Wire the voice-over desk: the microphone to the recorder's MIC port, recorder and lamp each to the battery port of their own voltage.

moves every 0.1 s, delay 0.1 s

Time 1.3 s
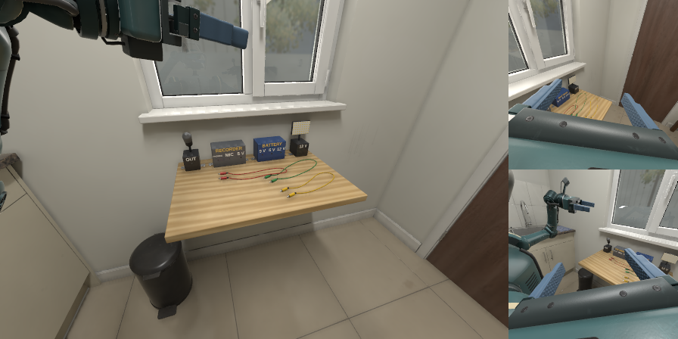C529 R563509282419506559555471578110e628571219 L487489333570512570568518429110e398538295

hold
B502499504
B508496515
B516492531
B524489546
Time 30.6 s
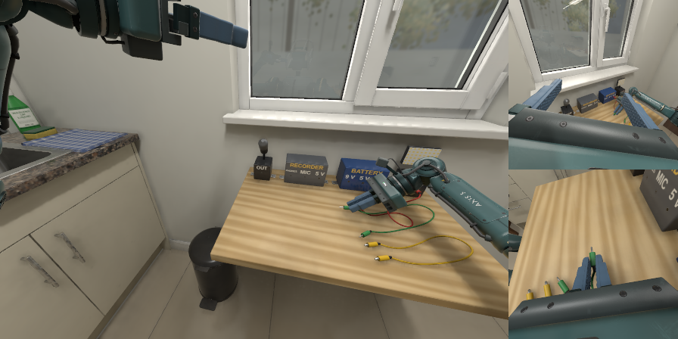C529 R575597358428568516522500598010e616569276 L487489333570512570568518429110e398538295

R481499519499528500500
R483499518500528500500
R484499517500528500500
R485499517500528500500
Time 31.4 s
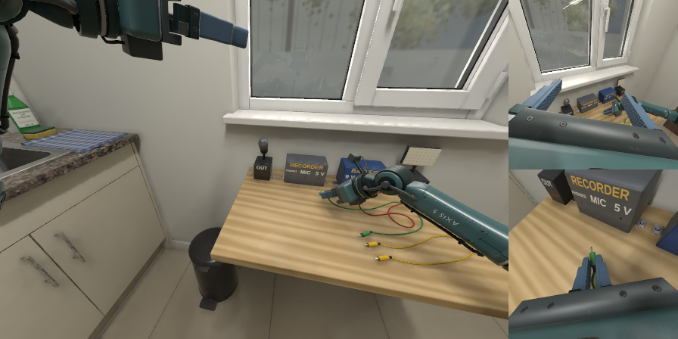C529 R560595373462567563586500551010e618569273 L487488333570512570568518429110e398538295

R486498516500529500500
R486499516500528500500
R485498515500528500500
R484498516500528500500
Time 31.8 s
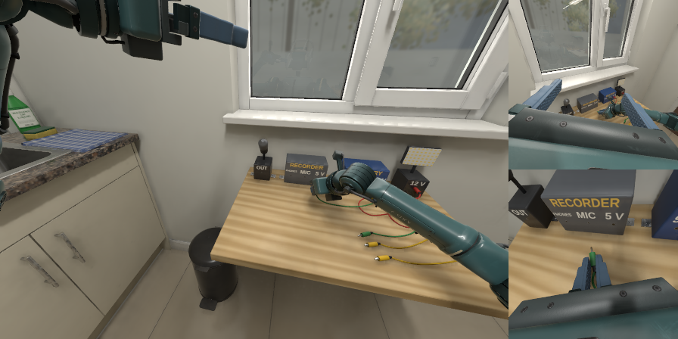C529 R553595379490567573599500513010e608573282 L487488333570512570568518429110e398538295

R485500517500526500500
R491503517500518500500
R498506514500510500500
R501504509500504500500e493496506
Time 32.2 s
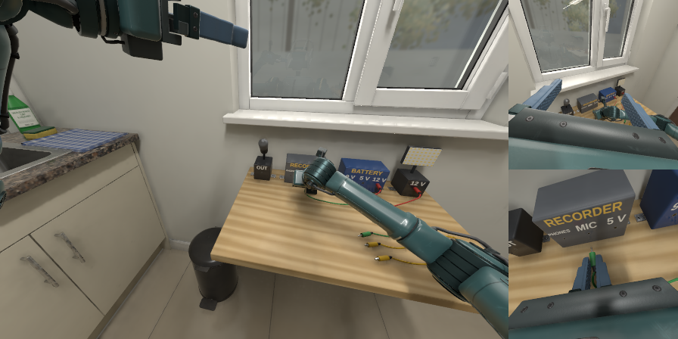C529 R548595386513567573598500482010e592575294 L487488333570512570568518429110e398538295

R500501503500501500500
hold
hold
hold
R501500502
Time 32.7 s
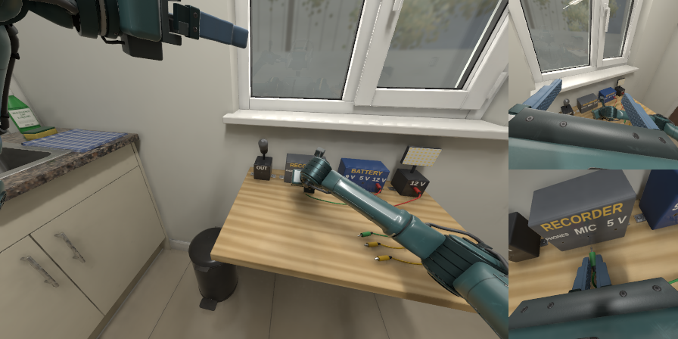C529 R548596388515567572598500479010e591574295 L487489333570512570568518429110e398538295

R501499505
R501498506
R501498505
R500499505
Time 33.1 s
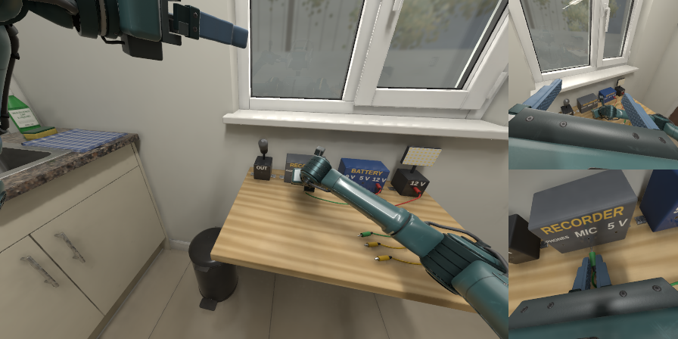C529 R549595390515567572598500479010e590574296 L487489333570512570568518429110e398538295

R500499505
R501499505
R501499505500499500500
R501499506
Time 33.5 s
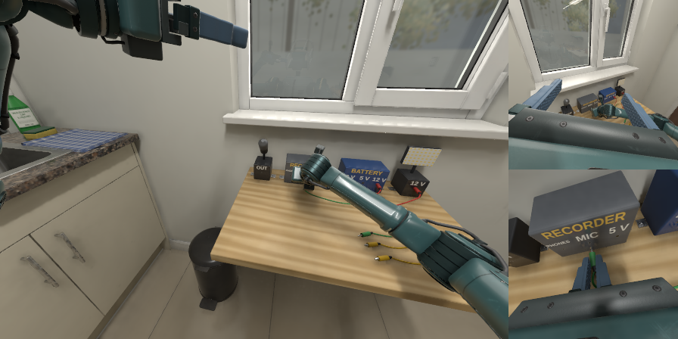C529 R549595392515567572598500479010e589573297 L487489333570512570568518429110e398538295

R501499506e500494503
R501500505e502491503
R502500505e501492503
R502500505e499496502
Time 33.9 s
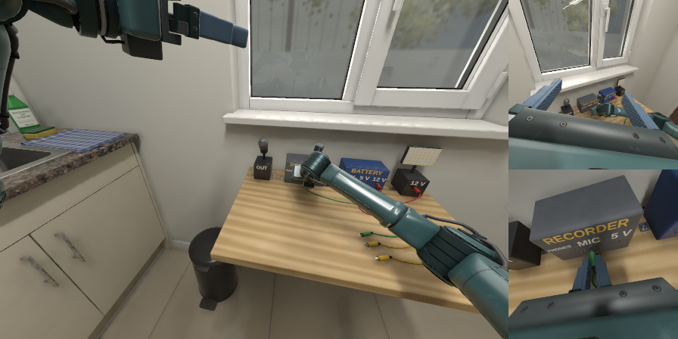C529 R549595394514567572598500480010e589571298 L487488333570512570568518429110e398538295

R502500506e498498502
R502500506501501500500
R503500507
R503499507
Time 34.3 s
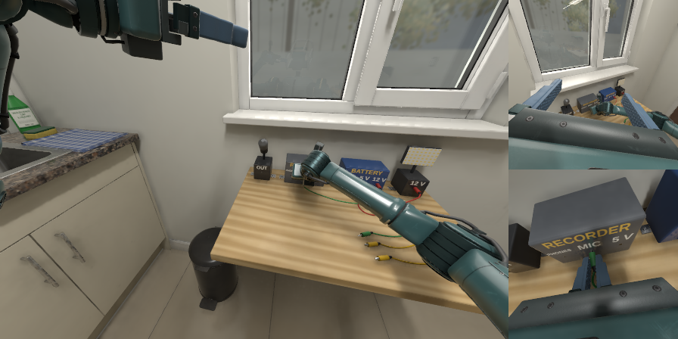C529 R550595396514568572598500480010e588569299 L487488333570512570568518429110e398538295

R504499508
R504499510
R505499510
hold
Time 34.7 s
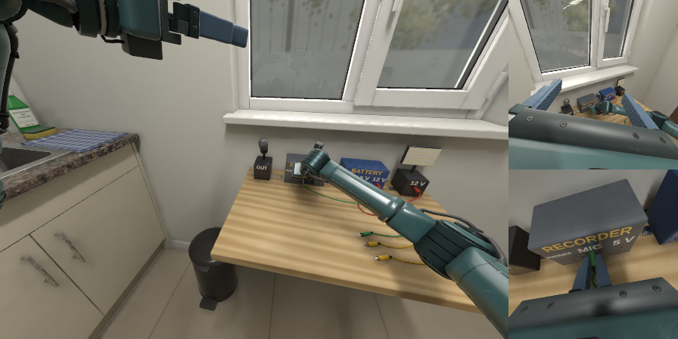C529 R550595397514568571598500480011e587569300 L487488333570511570568518429110e398538295

hold
R503500505
R502500503
R501501500
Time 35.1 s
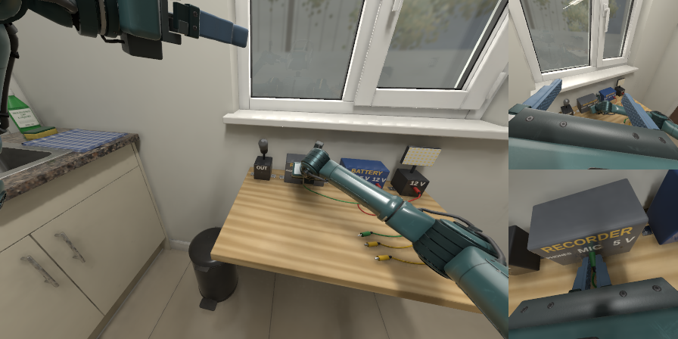C529 R550595397514569571598500480010e587569300 L487488333570511570568518429110e398538295

R500501499
hold
hold
R500501499499500500515
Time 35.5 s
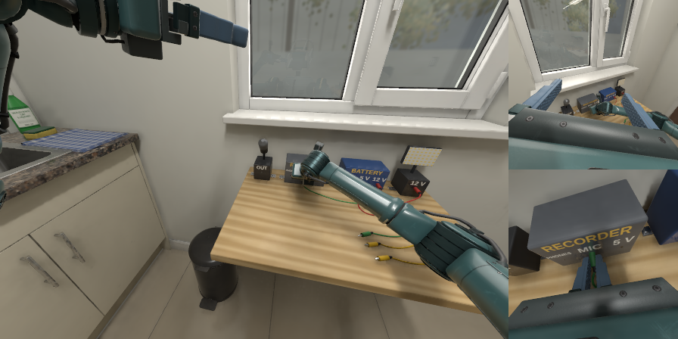C529 R550595397515567573598500480010e588569299 L487488333570512570568518429110e398538295

R501501500
hold
hold
R499499500
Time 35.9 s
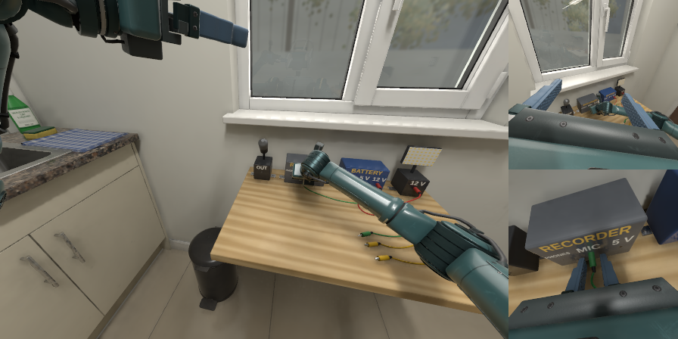C529 R550595397515568572598500480025e588569299 L487488333570512570568518429110e398538295

hold
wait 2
R500492495
R501485489500498500500
R509485479501490500500
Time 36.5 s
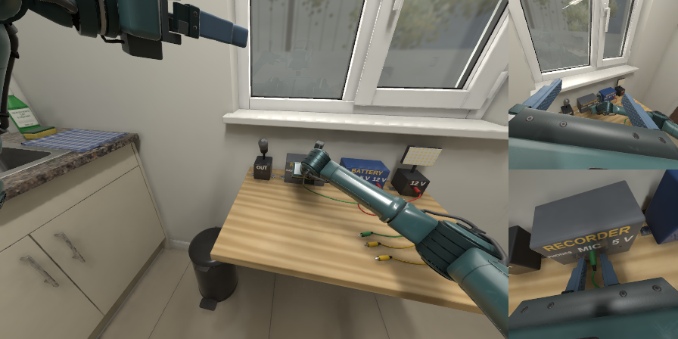C529 R550593396514568572598500480025e588569299 L487488333570512570568518429110e398538295

R518490471500480500500
R524497468500475500500
R525501468500472500500
R523503469500471500500
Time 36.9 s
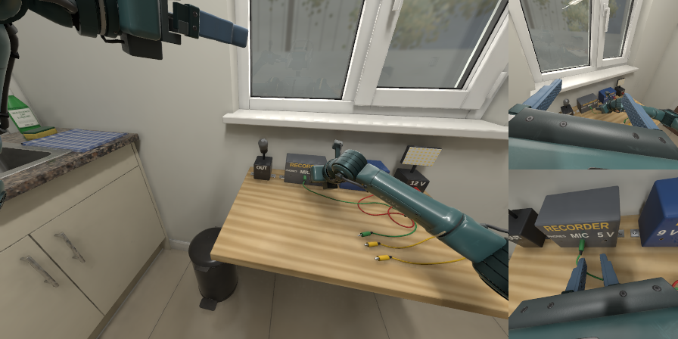C529 R557589383493567574600500509025e605568289 L487488333570512570568518429110e398538295

R522503469500471500500
R521503470500472500500
R522502470500472501500
R522502470500472501500
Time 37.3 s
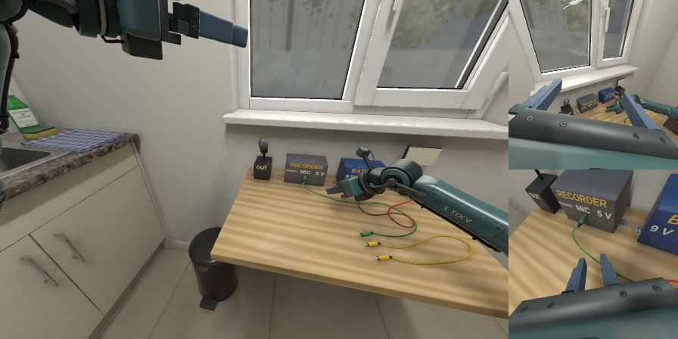C529 R567591370465568565588500548025e621564271 L487488333570512570568518429110e398538295

R522502470500471500500
R521501470500471500500
R522501469500471501500
R523502467500471501500
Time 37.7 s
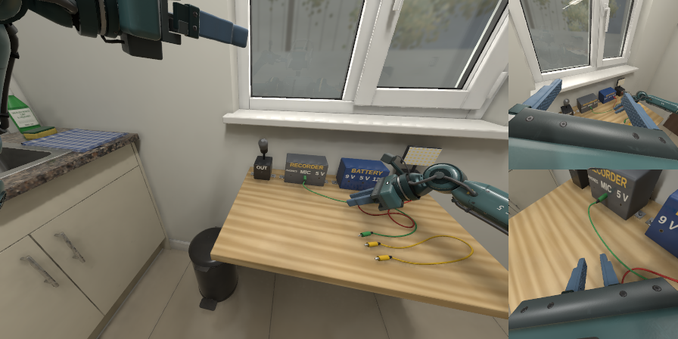C529 R578592356440568542557500582025e628560260 L487488333570512570568518429110e398538295

R525502465501472501500
R526502464501473500500
R525504466500474500500
R513510476500480500500
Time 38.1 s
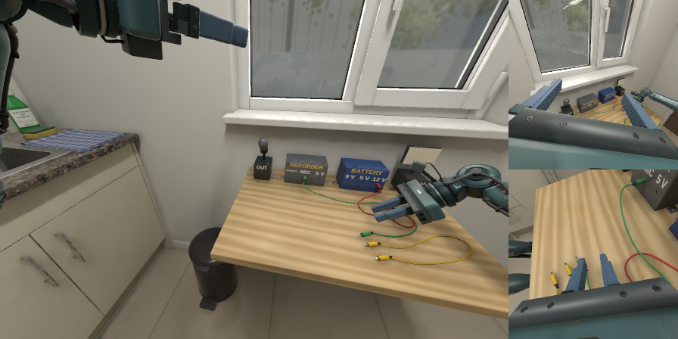C529 R589593341428567516522500598025e629559257 L487488333570512570568518429110e398538295

R500514488500486500500
R496510495e497503507
R498504499500497500500e499498503
hold
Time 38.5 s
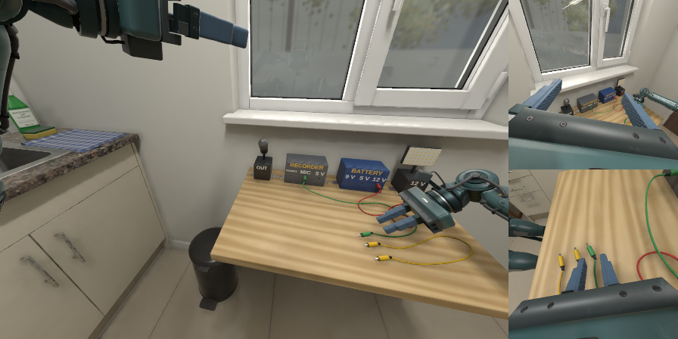C529 R589597337426567507509500600025e628561259 L487489333570512570568518429110e398538295

hold
R493504500500498499500
R486508500500495499500
R481513500500493500500
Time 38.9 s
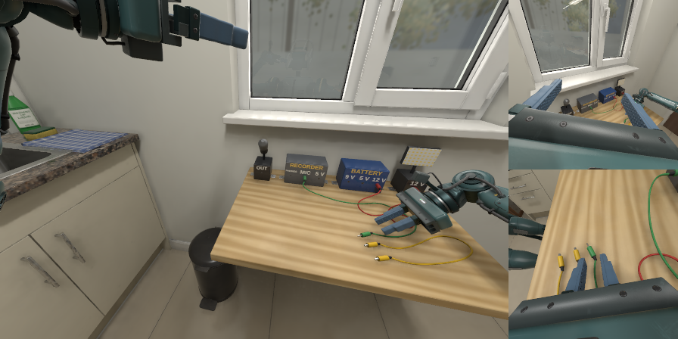C529 R586599338426568504505500600025e627561261 L487489333570512570568518429110e398538295

R481515500500493500500
R487514500500495500500
R494511500
R498507500
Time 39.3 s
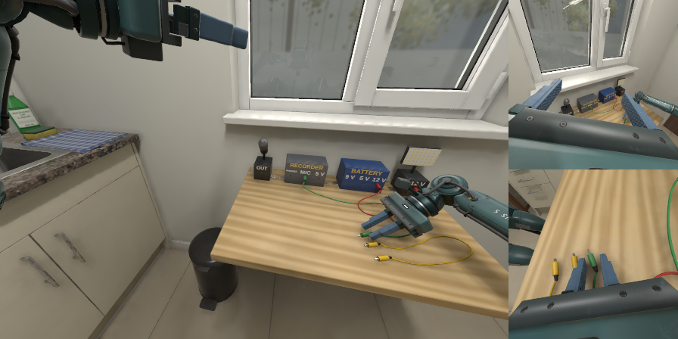C529 R581604338426568498498500600025e625564263 L487489333570512570568518429110e398538295

hold
R499502500499500500474
hold
hold
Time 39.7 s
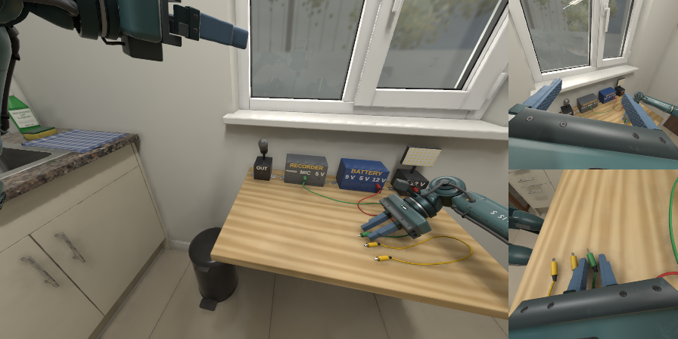C529 R581604338426567498498500600017e625565264 L487489333570512570568518429110e398538295

hold
hold
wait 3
R499493499
R496484501500501500500
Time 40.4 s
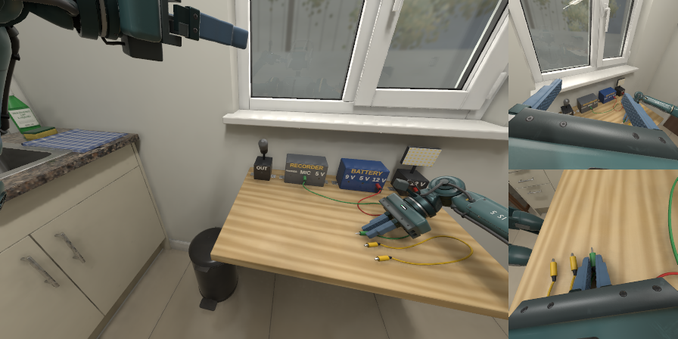C529 R581604338426567498498500600010e624565264 L487489333570512570568518429110e398538295

R483480512500509500500
R469484523500517499500
R459491530500523499500
R456497532500527500500
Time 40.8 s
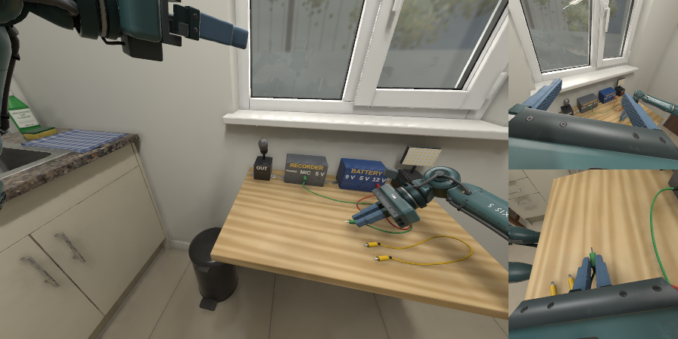C529 R571597344428568510514500599010e625563265 L487489333570512570568518429110e398538295

R457499532500528500500
R459498532500528500500
R461498531500529500500
R463499529500529500500
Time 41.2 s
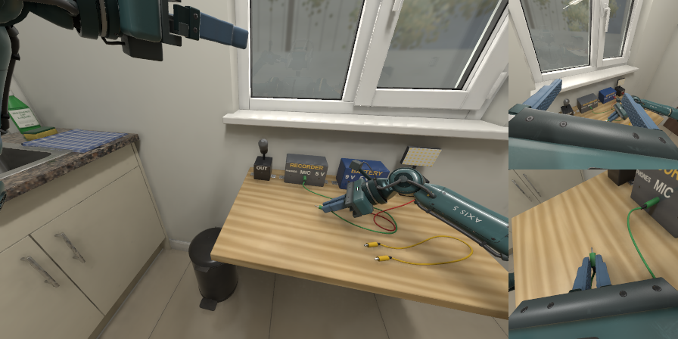C529 R553596358437568538552500585010e622565269 L487489333570512570568518429110e398538295

R464499528500529499500
R464499528500529499500
R465498528501529500500
R465498528501529500500
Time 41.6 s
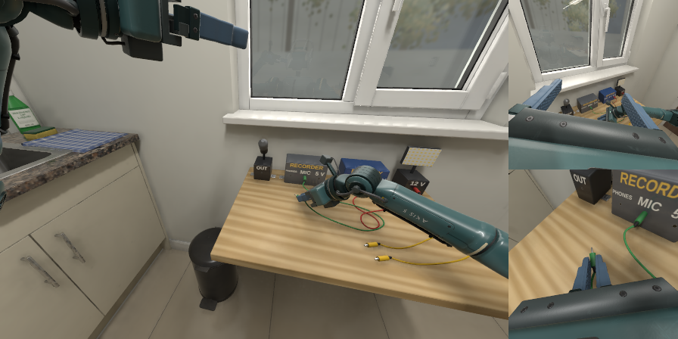C529 R537596370458568560582500557010e613567281 L487489333570512570568518429110e398538295

R465498528500529500500
R464499527500529500500
R463499527500529500500
R460499527500528500500e429493531
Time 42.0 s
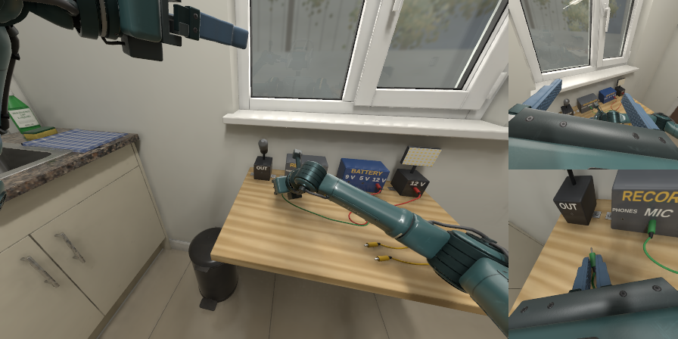C529 R522595382485567572598501520010e592572296 L487489333570512570568518429110e398538295

R460500527500526499500e428478528
R464500526500523499500e430469522
R478502523500516500500e449471513
R492505519500509500500e469481505
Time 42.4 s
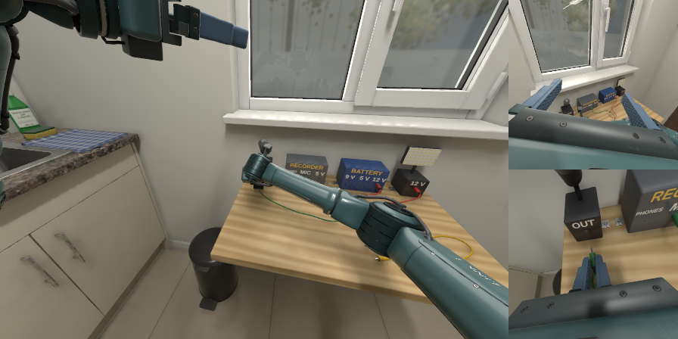C529 R505595394513567573599500483010e558561308 L487489333570512570568518429110e398538295

R501505512499504500500e485491502
hold
R501501500
hold
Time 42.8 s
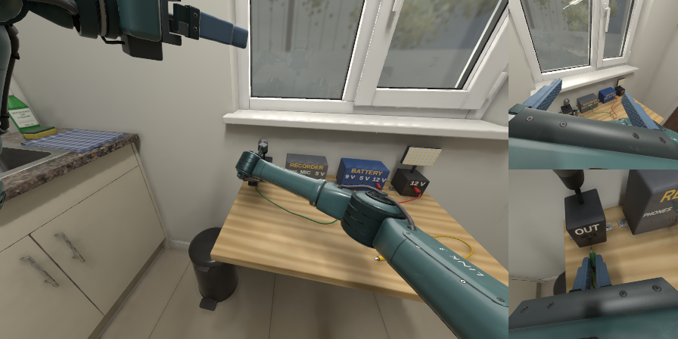C529 R505596397515567572598500480010e554559309 L487489333570512570568518429110e398538295

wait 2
R501500501
R501500503
R501499505e500493500
R501499505e499491501
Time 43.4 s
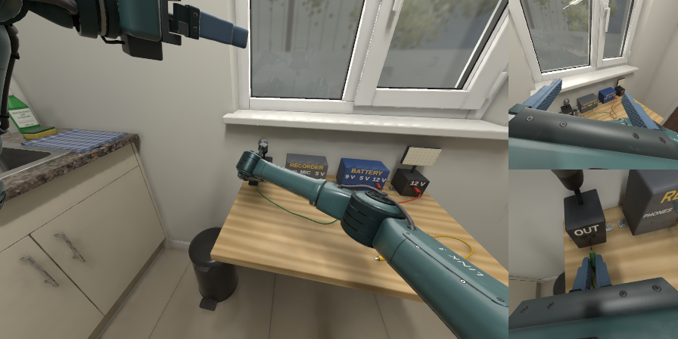C529 R505596398515568572598500480010e553559309 L487488333570512570568518429110e398538295

R501499505e499494500
R501500505500499500500e499497500
R501500505
R501499505
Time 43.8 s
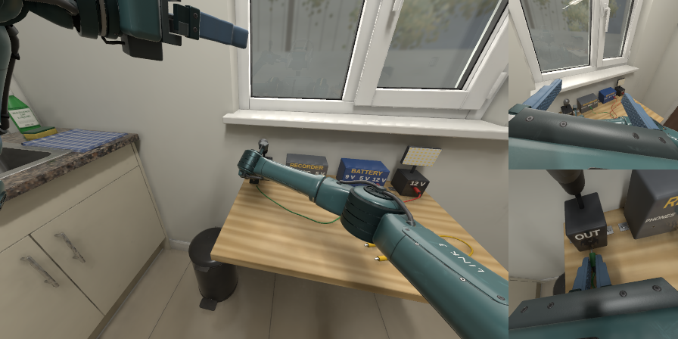C529 R506596400515568572598500480010e553556309 L487489333570512570568518429110e398538295

R501499505
R502500505
R502500505
R501500505
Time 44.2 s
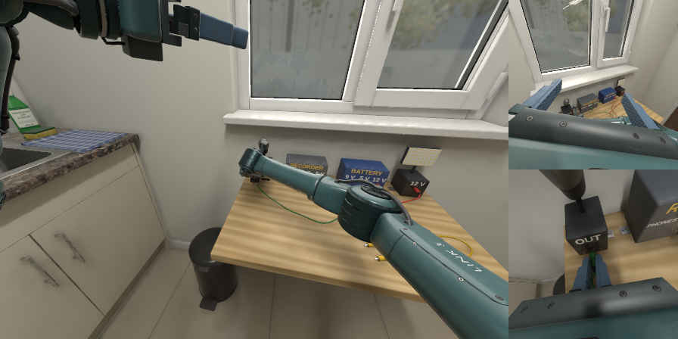C529 R507596403515567572598500480010e551556309 L487489333570512570568518429110e398538295

R501500505
R502500507501500500500
R502500509
R503500511
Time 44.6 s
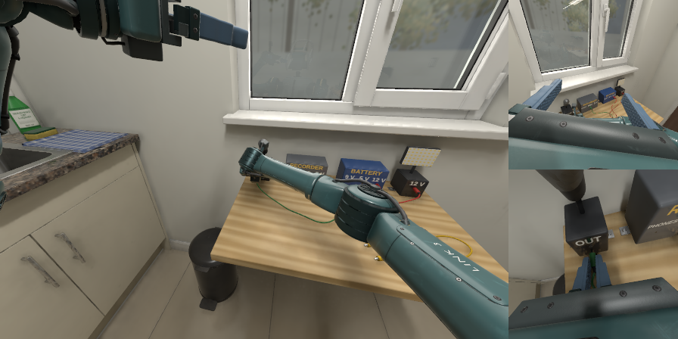C529 R507596404515568572598500480010e550556310 L487489333570511570568518429110e398538295

R504500513
R506500514
R506499515
R507499516
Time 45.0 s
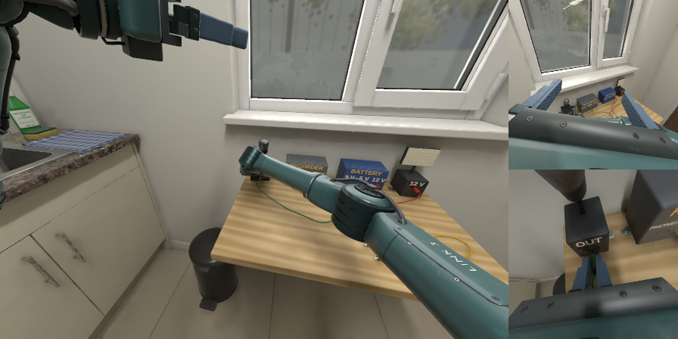C529 R507596405515569571598499480011e548555310 L487488333570511570568518429110e398538296

R506501514
R505502509
R505502510
hold
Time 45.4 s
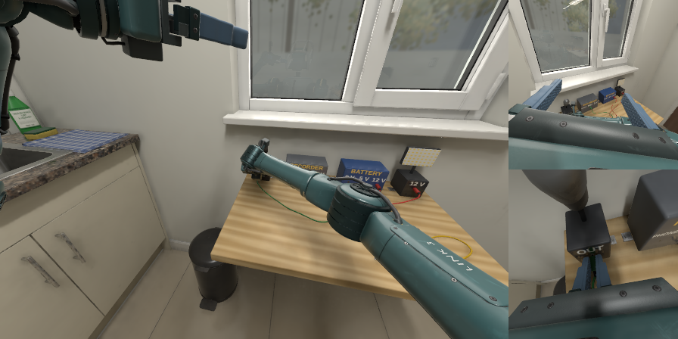C529 R508595408515568572598500480010e545554309 L487489333570511570568518429110e398538296

R505502508
hold
hold
R503502503
R502501501
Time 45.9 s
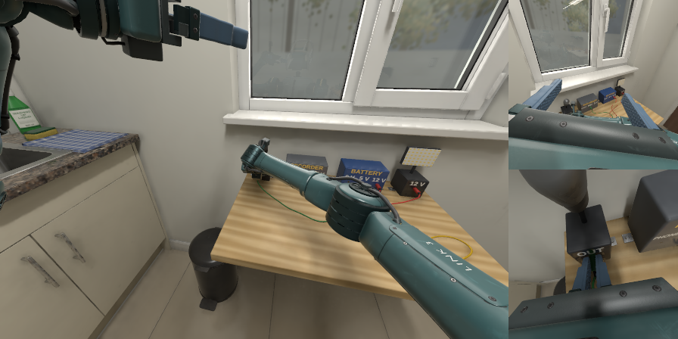C529 R508595408514568572598500481010e545554309 L487489333570511570568518429110e398538295

R501501500
R501501499
R500501499500500500500
hold
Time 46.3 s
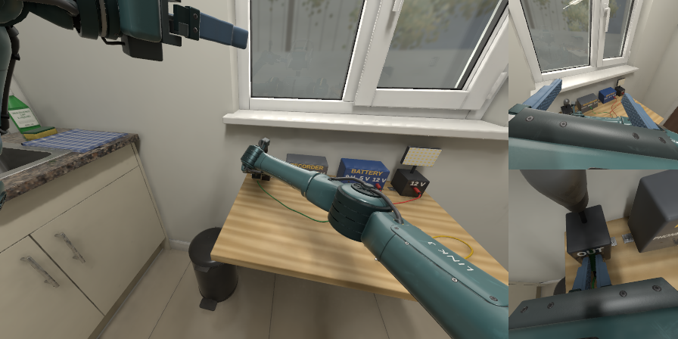C529 R508595408514567573598500481010e546555309 L487489333570512570568518429110e398538295

hold
R501501499500500500515
R501501500
hold
hold
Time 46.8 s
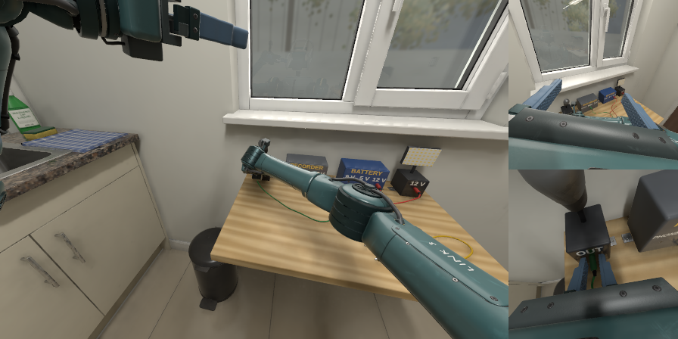C529 R508595408514567573598500481025e547555309 L487489333570512570568518429110e398538295

hold
hold
hold
R499492495
R500485490500499500500
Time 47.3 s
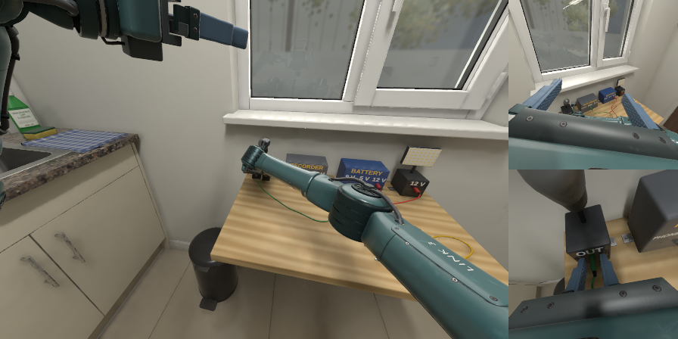C529 R508594407514567573598500481025e547554309 L487489333570512570568518429110e398538295

R510485483500495500500
R519490477500491500500
R528495472500486500500
R534499469500482500500
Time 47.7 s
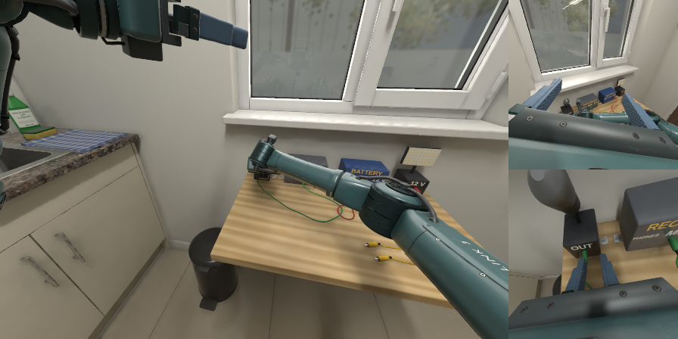C529 R513589399507567574600500490025e561554310 L487489333570512570568518429110e398538295

R538502467499480500500
R539503465499478500500
R538503464500476500500
R538503464500476500500
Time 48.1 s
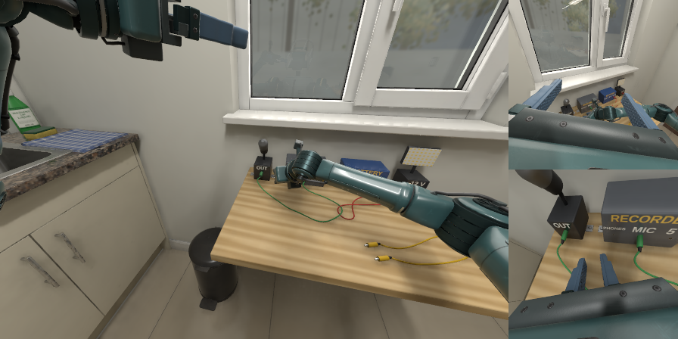C529 R531590383482567572597500525025e599557297 L487489333571512570568518429110e398538295

R538503463499475500500
R538503463499474500500
R538503462499474500500
R538503462499474500500
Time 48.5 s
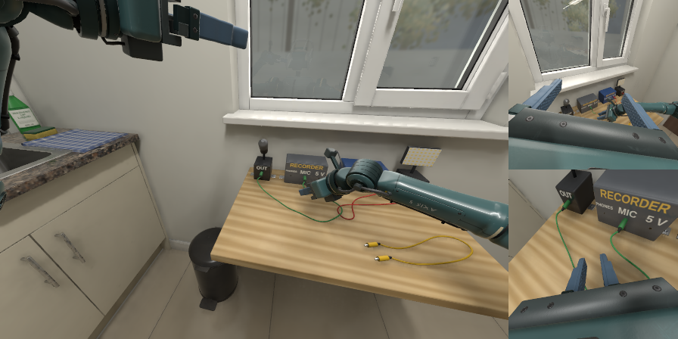C529 R547591367458568560582500557025e619554277 L487489333570512570568518429110e398538295

R538502462500473501500
R539502462500474501500
R539501462500475501500
R539501462500475501500
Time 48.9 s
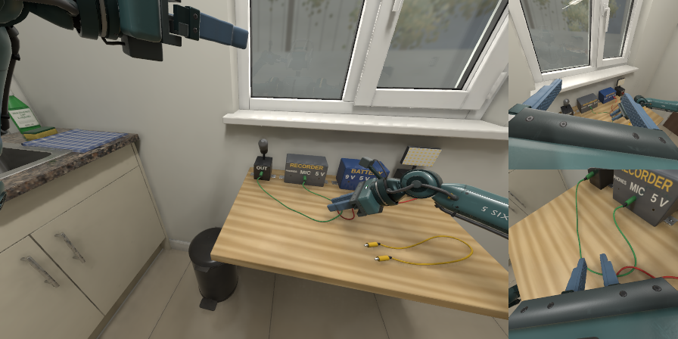C529 R561592352441568544560500580025e627552264 L487489333570512570568518429110e398538295

R540501462501476501500
R541501461501477501500
R540502462500479501500
R539503464500481501500
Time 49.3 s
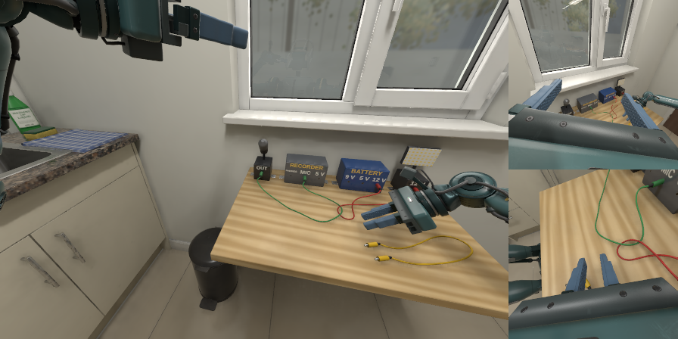C529 R578593336430568522530499595025e632549252 L487489333570512570568518429110e398538295

R527507473500485501500
R510512485500489500500
R499512495500494500500
R498506499
